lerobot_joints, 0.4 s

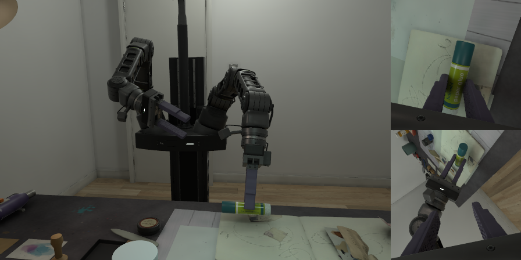R joints -42 49 -43 87 91 61 -3, 642 118 229, 29 87 -41, -47 -24 -85, 56. L joints 8 62 -6 40 -6 52 -102, 782 306 59, 40 -7 -91, -92 1 -40, 28. Torso joints 477. Camera 1437 268 378, -97 -14 -19, -14 99 -2
{"right_j1.pos": -41.6, "right_j2.pos": 48.7, "right_j3.pos": -43.3, "right_j4.pos": 86.7, "right_j5.pos": 91.4, "right_j6.pos": 61.5, "right_j7.pos": -3.2, "right_grip.pos": 51, "left_j1.pos": 7.6, "left_j2.pos": 62.2, "left_j3.pos": -6.1, "left_j4.pos": 40.3, "left_j5.pos": -6.2, "left_j6.pos": 51.7, "left_j7.pos": -102.0, "left_grip.pos": 25, "t1.pos": 477.1}

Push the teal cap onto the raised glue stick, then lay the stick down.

{"right_j1.pos": -41.5, "right_j2.pos": 48.7, "right_j3.pos": -43.3, "right_j4.pos": 86.6, "right_j5.pos": 91.2, "right_j6.pos": 61.6, "right_j7.pos": -3.0, "right_grip.pos": 51, "left_j1.pos": 8.7, "left_j2.pos": 66.5, "left_j3.pos": -5.9, "left_j4.pos": 36.2, "left_j5.pos": -6.2, "left_j6.pos": 51.0, "left_j7.pos": -102.5, "left_grip.pos": 0, "t1.pos": 477.2}
